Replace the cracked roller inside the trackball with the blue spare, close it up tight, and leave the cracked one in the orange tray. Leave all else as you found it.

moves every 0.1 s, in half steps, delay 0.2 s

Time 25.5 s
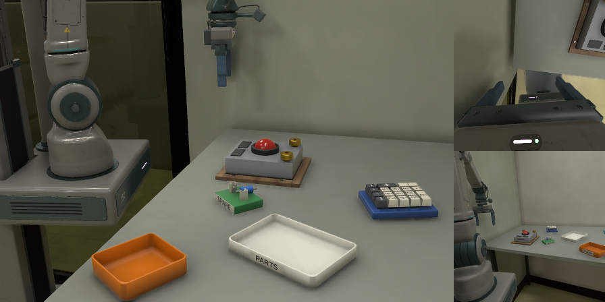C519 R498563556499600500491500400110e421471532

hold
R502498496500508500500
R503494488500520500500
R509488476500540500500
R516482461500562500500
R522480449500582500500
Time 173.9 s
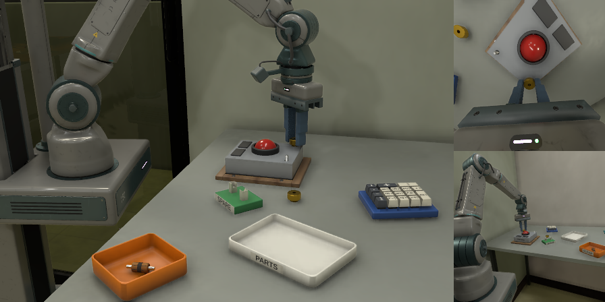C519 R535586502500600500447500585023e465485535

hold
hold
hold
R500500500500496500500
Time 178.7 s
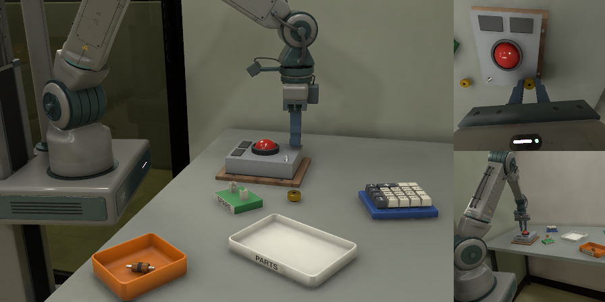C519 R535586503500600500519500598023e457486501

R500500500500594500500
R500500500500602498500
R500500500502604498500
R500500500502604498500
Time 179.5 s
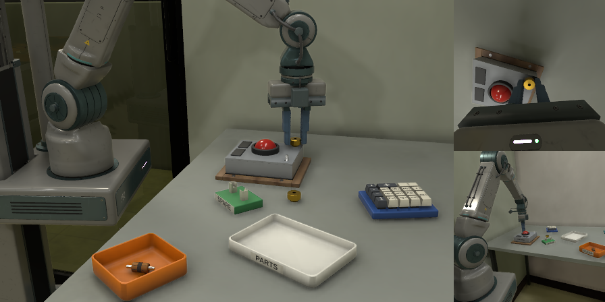C519 R535586503499600500600501497023e459484510

R502500500500604498500
R502498500500604498500
R502498500500604498500
R502498500500604498500
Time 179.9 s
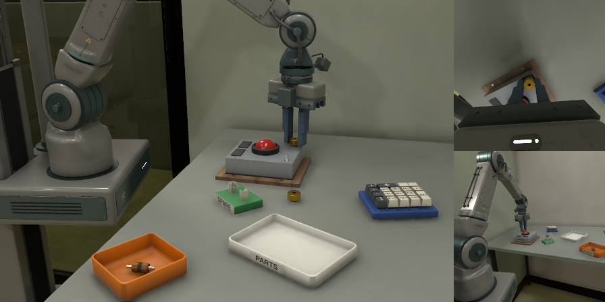C519 R535586503499600500569501427023e460483515

R502498500500604498500
R502498500500604498500
R502498500500604498500
R502498500500604498500
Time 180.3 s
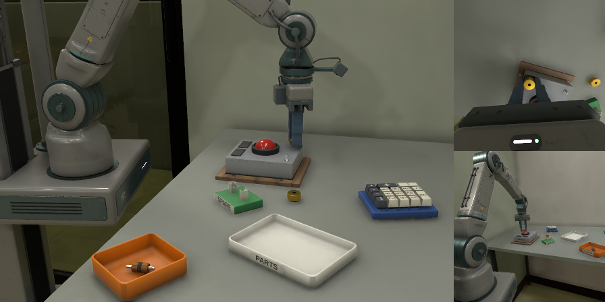C519 R535586503499600500507500400023e461483519

R502498500500604498500
R502498500500604498500
R502500500500604498500
R502500498500604498500
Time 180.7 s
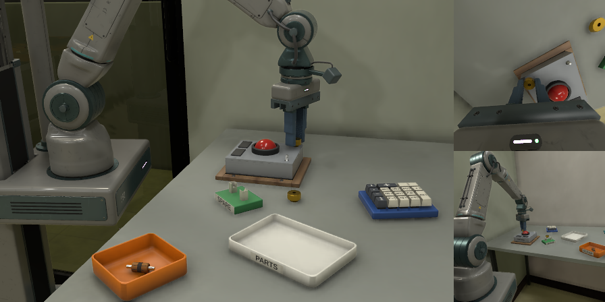C519 R535586503499600501427500432023e462483524

R502500498500604498500
R502500498500604498500
R500500498500604498500
R500500500500604500500e506506532
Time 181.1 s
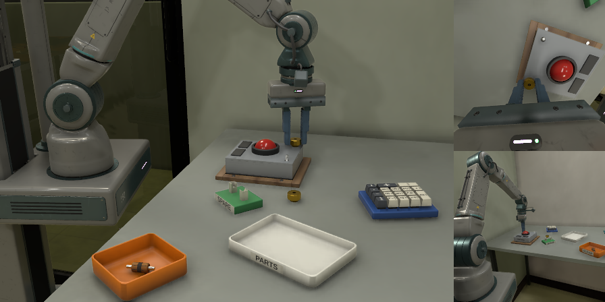C519 R535586503500600500400500504023e463484528

R500500500500600500500
R500500500500586500500
R500500500500566500500
R500500500500536500500
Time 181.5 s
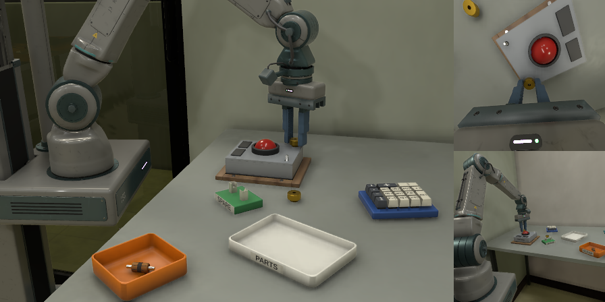C519 R535586502500600500425500566023e464485534

hold
hold
R500500500500500500512
hold
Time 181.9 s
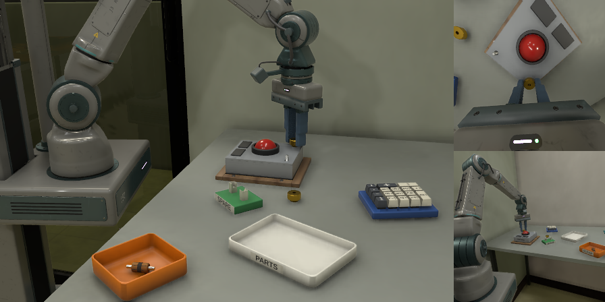C519 R535586502500600500449500586023e465486536

R500500500500496500500
R500500500500474500500
R500498498500448500500
R500498498500424500500
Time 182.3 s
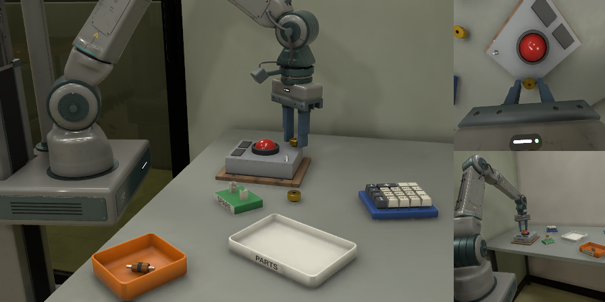C519 R535586502500600500448500585035e465486536

R500500500500406500500
R500500502500398498500
R500500500500396498500
R498500498498396500500
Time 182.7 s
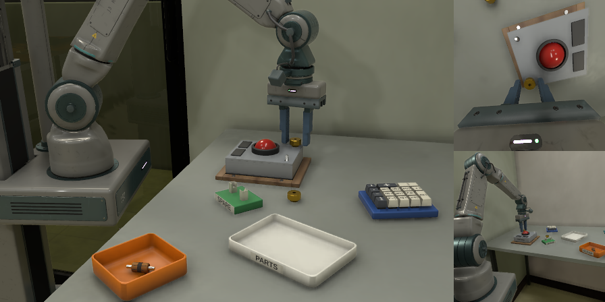C519 R535586502500600500411500546035e464485532

R500500500498396500500
R500498500500396500500
R500498500500396500500
R500500500498396500500
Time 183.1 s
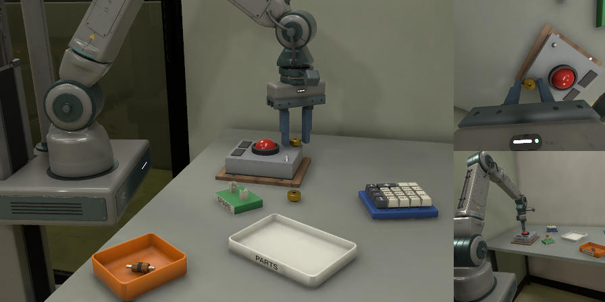C519 R535586503500600500405500470035e462484527

R500500500498396500500
R500500500500396502500
R500500498500396502500
R500502498498396500500
